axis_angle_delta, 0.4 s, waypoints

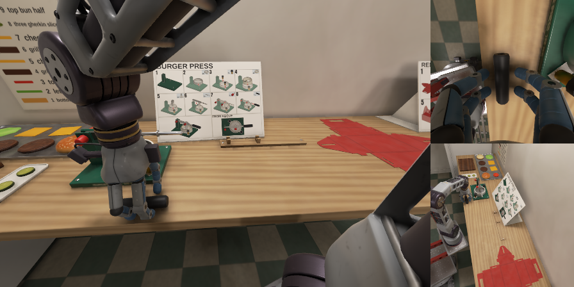R 584 224 23, 0 0 -100, 96 -26 0, 42, tips 18 -29 146, 18 29 147, -18 29 146, -18 -29 146. Base. Head -21 31. Camera 333 158 291, 80 -31 -51, -36 -93 0

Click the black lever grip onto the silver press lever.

position: 0.0 0.0 -0.5; rotation: -0.22 -0.09 -0.97 0.7; gripper: 3.8; thumb: 0.0 0.3 0.0; index: 0.0 -0.4 0.0; middle: 0.0 -0.3 0.0; ring: 0.0 0.3 0.0
base: 0.0 0.0 0.0
